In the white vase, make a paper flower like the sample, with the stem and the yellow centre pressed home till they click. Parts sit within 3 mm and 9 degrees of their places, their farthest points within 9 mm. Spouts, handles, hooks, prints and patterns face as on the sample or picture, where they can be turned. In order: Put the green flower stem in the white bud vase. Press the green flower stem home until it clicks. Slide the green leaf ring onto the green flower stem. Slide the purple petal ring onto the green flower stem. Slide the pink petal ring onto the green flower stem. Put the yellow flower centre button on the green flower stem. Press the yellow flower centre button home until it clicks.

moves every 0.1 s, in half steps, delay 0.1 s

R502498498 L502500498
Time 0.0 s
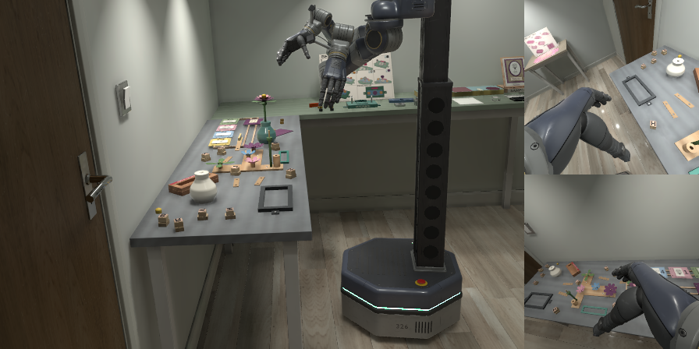C518 R526551779492570429402506518096t515488623i521606624m504606625r487607622l472604602e583551875 L544576676471596507509495599096t515512623i521394624m504394625r487393622l472396602e562567763

R502504498 L502504498
R502518500e500518500 L502518498e502518500
R502532500e500536500 L502534500e500534500
R502544498e500546500 L502544500e502546500
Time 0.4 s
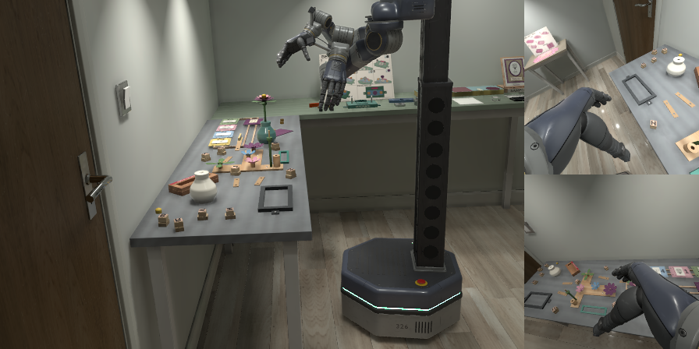C518 R526556779492570429402507518096t515488623i521606624m504606625r487607622l472604602e583556875 L544580676471596507509495599096t515512623i521394624m504394625r487393622l472396602e562572763

R502552498e504548500 L502550498e510552501
R504546498e504546500 L502548498e510548501
R504538498e500540500 L502540500e502540502
R502538498e498540500 L502538498e498540500
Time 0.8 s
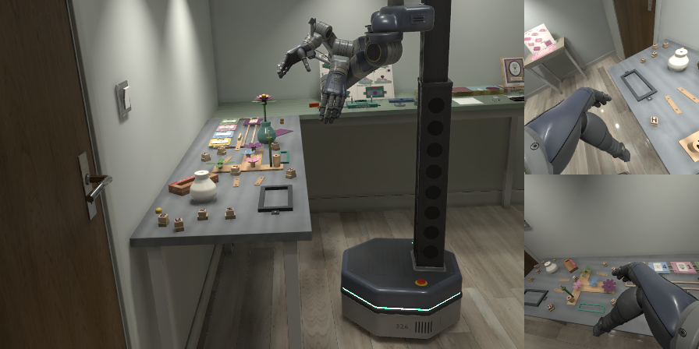C518 R526566779492570429402507518096t515488623i521606624m504606625r487607622l472604602e583566875 L544590676471596507509496599096t515512623i521394624m504394625r487393622l472396602e564582763

R500534500e498538498 L502534498e494536499
R502522500e494528499 L502522498e488524499
L502508500
hold
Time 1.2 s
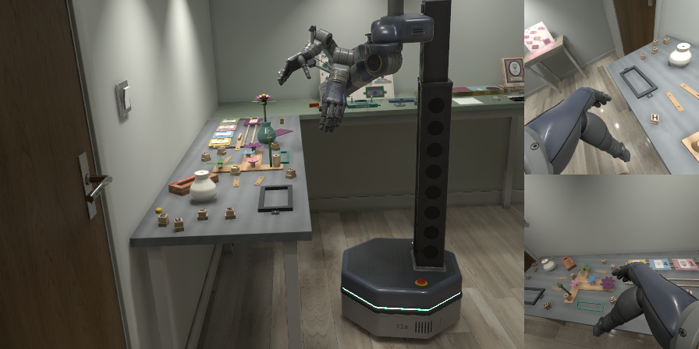C518 R526571779492570429402507518096t515488623i521606624m504606625r487607622l472604602e583571875 L544596676471596507509496600096t515512623i521394624m504394625r487393622l472396602e562587763

R502498498
hold
hold
B500501500
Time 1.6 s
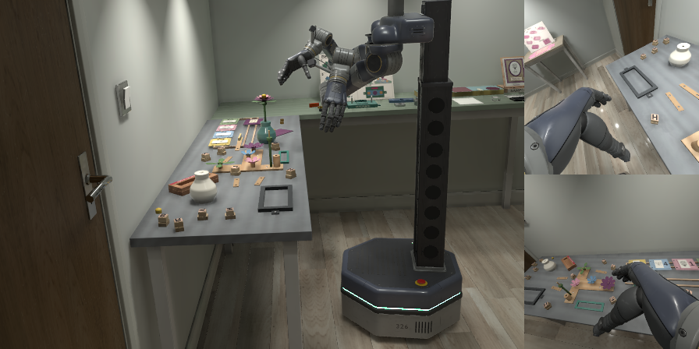C518 R526571779492570429402507518096t515488623i521606624m504606625r487607622l472604602e583571875 L544595676471596507509496600096t515512623i521394624m504394625r487393622l472396602e562587763

L502500498 B500505500
B500512500
B499519500
B499526500
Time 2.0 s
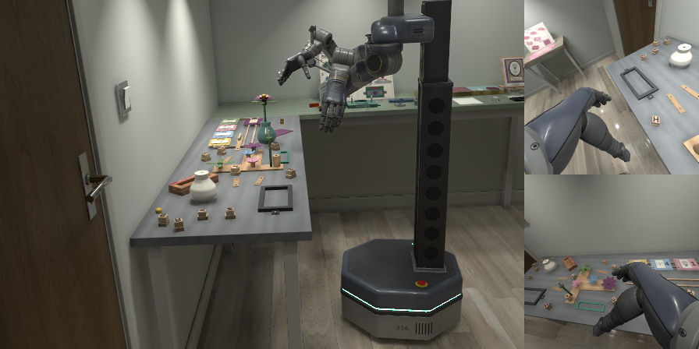C518 R525571775492570429402507518096t515488623i521606624m504606625r487607622l472604602e582571870 L543595672471596507509496600096t515512623i521394624m504394625r487393622l472396602e561587758

B499532500
B499538500
B499543500
B499548500
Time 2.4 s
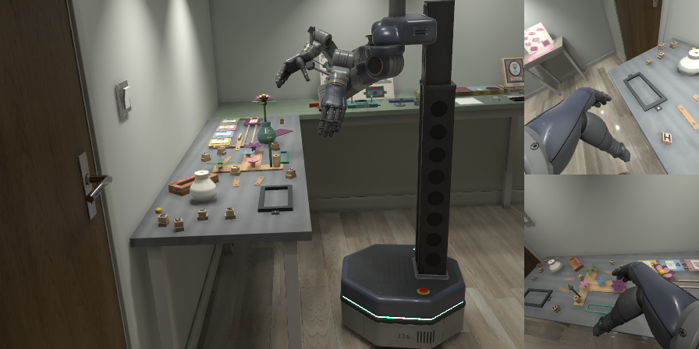C518 R523571759492570429402507518096t515488623i521606624m504606625r487607622l472604602e579571854 L540595655471596507509496600096t515512623i521394624m504394625r487393622l472396602e558587742

B499553500
B499558500
B499562500
B499565500
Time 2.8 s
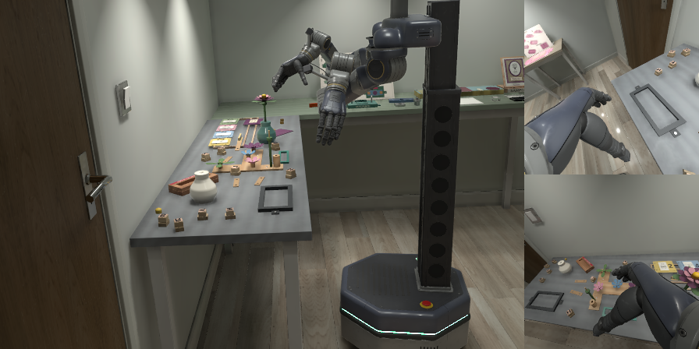C518 R519571733492570429402507518096t515488623i521606624m504606625r487607622l472604602e575571828 L536595630471596507509496600096t515512623i521394624m504394625r487393622l472396602e554587717

B498567500
B498568500
B498570500
B499570500
